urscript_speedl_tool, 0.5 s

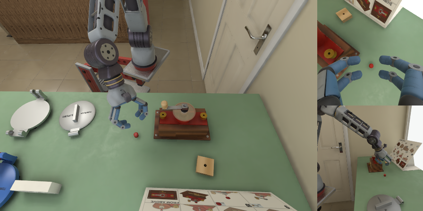R -110 475 268, 28 86 -44, -80 -5 -60, 38, tips 18 -27 131, 18 27 130, -18 27 130, -18 -26 130. Camera 593, -3 81 58, 100 4 0

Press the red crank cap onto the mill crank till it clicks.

speedl(in_tool([-0.054, 0.009, 0.091, -0.01, 0.13, 0.20]), a=5)
rq_move(177)
set_thumb([0.000, 0.000, 0.000])
set_index([0.000, 0.000, 0.000])
set_middle([0.000, 0.000, 0.000])
set_ring([0.000, 0.000, 0.000])
